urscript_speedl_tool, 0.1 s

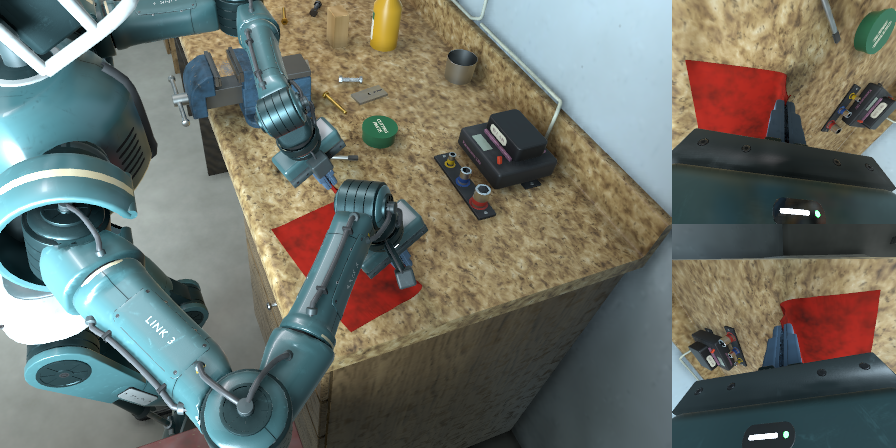R 139 713 546, 38 89 24, -74 45 -50, 2. L 19 711 725, 36 90 25, 74 -44 50, 2. Base. Camera 1180, 3 75 66, 100 -5 0

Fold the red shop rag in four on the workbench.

speedl(in_tool([-0.006, 0.202, 0.009, 0.55, -0.02, 0.02]), a=5) # right
rq_move(248) # right
speedl(in_tool([0.002, -0.206, -0.001, -0.46, -0.01, -0.01]), a=5) # left
rq_move(247) # left
set_base([0.000, 0.000, 0.00])
